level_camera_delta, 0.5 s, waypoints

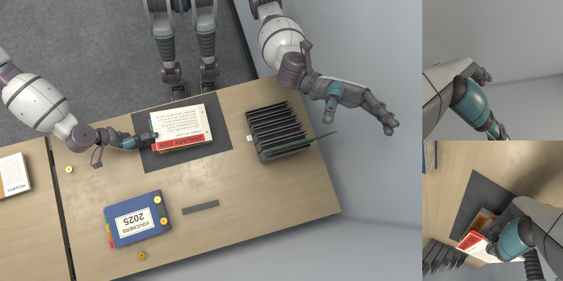R -204 1105 228, 97 2 22, -3 100 4, 1, tips 21 47 153, 30 67 155, 6 69 154. L 339 665 174, -7 -56 -83, -100 -2 10, 119, tips 21 14 152, 30 -130 154, 6 -130 154. Base. Camera 1189, 1 98 19, 100 -1 0

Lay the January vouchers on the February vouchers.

R501506501499500502499t503526489i499484493m500493497 L500500500t500500500 B500500500
